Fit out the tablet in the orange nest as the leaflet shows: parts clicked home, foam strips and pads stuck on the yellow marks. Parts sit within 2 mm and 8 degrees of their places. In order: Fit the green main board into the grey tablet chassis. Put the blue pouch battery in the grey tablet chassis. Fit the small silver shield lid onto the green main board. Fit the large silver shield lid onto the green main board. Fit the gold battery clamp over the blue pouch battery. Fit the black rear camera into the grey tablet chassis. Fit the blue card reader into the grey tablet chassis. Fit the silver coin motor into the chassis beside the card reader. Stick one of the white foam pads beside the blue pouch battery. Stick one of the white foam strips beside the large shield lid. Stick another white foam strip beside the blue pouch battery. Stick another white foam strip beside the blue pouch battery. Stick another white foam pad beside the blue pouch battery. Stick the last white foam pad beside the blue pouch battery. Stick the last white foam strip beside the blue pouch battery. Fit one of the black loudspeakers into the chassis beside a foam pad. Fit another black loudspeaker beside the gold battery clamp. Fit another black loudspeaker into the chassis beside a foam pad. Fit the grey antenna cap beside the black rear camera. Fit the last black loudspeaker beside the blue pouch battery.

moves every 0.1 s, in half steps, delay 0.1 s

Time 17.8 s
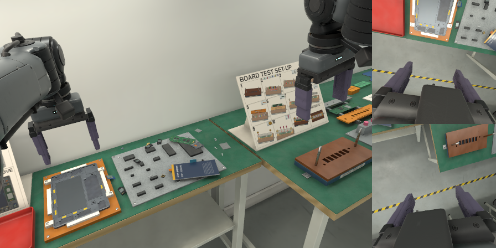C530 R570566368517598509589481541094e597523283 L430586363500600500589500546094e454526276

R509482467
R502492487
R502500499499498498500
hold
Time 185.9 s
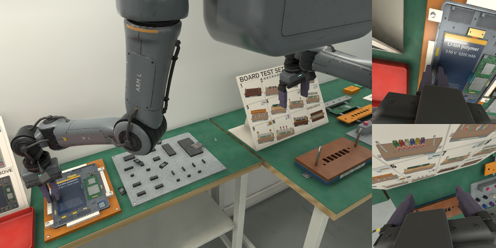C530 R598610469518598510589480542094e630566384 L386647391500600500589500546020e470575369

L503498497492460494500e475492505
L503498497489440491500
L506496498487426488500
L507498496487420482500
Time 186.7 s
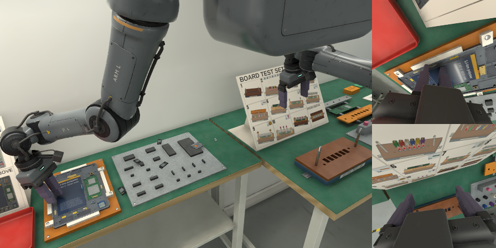C530 R598610469518598510589480542094e630566384 L389646390523597498510499599023e454568374

L505496506502422480500
L504498505503438485500
L504500505504458489500
L501502502503478495500
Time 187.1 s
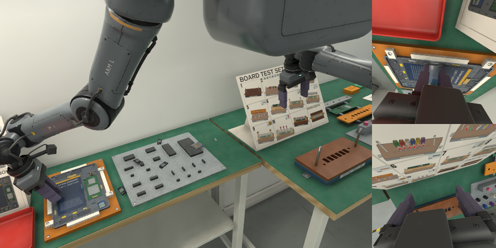C530 R598610469518598510589480542094e630566384 L390645391533593514459500591023e445563379

L500504500
hold
L500502500
hold
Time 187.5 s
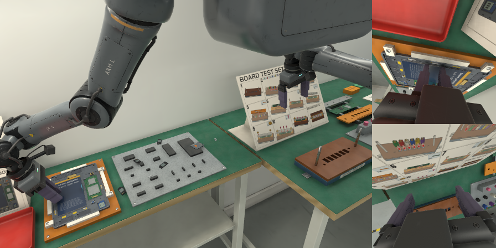C530 R598610469518598510589480542094e630566384 L390646391533593517454500589023e444562379

hold
L500500500500500500477
hold
hold
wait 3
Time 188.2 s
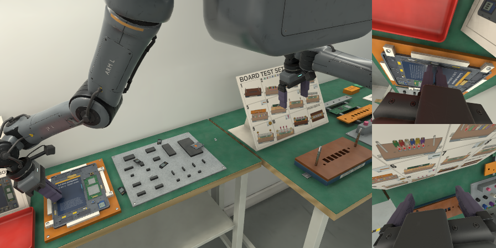C530 R598610469518598510589480542094e630566384 L390646391533593517454500589002e444562380

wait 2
L502502499
L502506499
L500506500
L500504500
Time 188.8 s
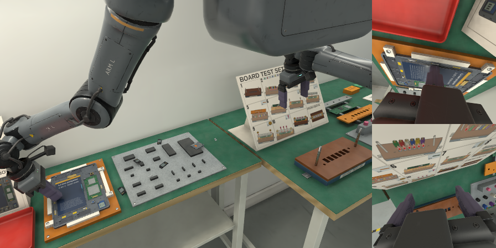C530 R598610469518598510589480542094e630566384 L390647391533593517454500589000e444562380

L500502500
hold
L500502500
hold
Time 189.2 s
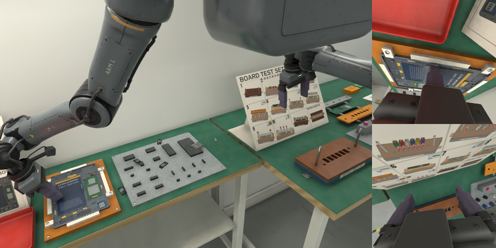C530 R598610469518598510589480542094e630566384 L390647391533593518454500589000e444562380

hold
L500494500
L500484500500500500521
L499480498e510510484
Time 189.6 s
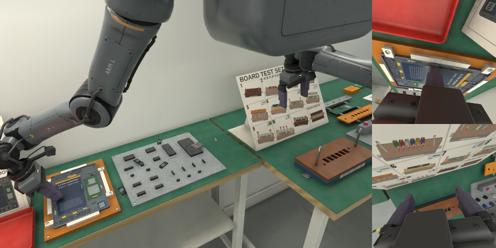C530 R598610469518598510589480542094e630566384 L390646391533593517454500589000e444562380

L499480498
L503488500
hold
hold
